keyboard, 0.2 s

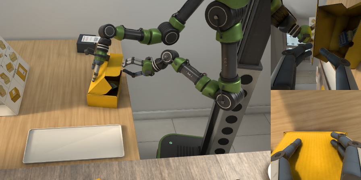R -169 962 1281, -30 96 3, -3 -4 100, 80, tips 0 -49 146, 12 48 147, -12 48 147. L -5 898 1254, -99 7 8, 7 100 0, 19, tips 0 18 145, 12 -17 146, -12 -18 147. Base. Camera 1096, 3 64 77, 100 -5 0

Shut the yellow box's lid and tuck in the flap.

L> a9 r1 x9 thumb 0 -2 0 index 0 1 0 middle 0 1 0
